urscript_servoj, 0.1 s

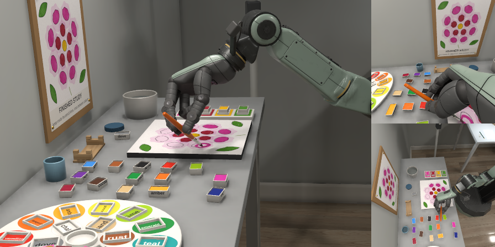R joints -25 20 109 1 -81 54, 647 324 88, 10 60 -79, 97 -24 -6, 6, tips 20 42 149, 31 66 150, 8 68 150, -14 52 68. Torso joints 532. Camera 356 1390 425, 25 -93 -29, -97 -24 -5
servoj([-0.4441, 0.3525, 1.9015, 0.0190, -1.4098, 0.9362])
rq_move(243)
set_thumb([0.020, 0.042, 0.149])
set_index([0.031, 0.066, 0.150])
set_middle([0.008, 0.068, 0.150])
set_ring([-0.014, 0.052, 0.068])
set_torso([0.532])

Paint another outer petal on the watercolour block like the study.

servoj([-0.4320, 0.3722, 1.8684, 0.0285, -1.3954, 0.9276])
rq_move(255)
set_thumb([0.024, 0.061, 0.143])
set_index([0.028, 0.053, 0.145])
set_middle([0.007, 0.062, 0.147])
set_ring([-0.013, 0.052, 0.068])
